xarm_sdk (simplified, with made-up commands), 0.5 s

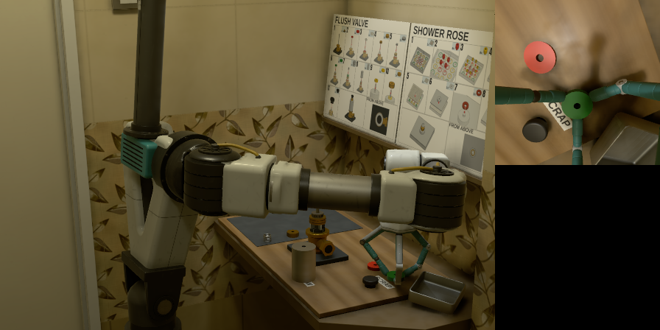R 549 -159 -3, 0 0 -100, 36 -93 0, 35, tips 0 -24 166, 21 12 167, -21 12 167. Camera -503 -1278 727, 49 83 -27, 86 -51 -2
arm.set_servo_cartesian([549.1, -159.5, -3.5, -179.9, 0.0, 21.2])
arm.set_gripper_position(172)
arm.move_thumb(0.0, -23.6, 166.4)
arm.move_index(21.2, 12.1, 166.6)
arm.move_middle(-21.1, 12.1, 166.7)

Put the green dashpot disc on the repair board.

arm.set_servo_cartesian([549.0, -159.1, -6.3, -179.9, -0.1, 21.2])
arm.set_gripper_position(199)
arm.move_thumb(0.0, -27.0, 166.5)
arm.move_index(24.1, 13.5, 166.7)
arm.move_middle(-23.7, 13.4, 166.9)
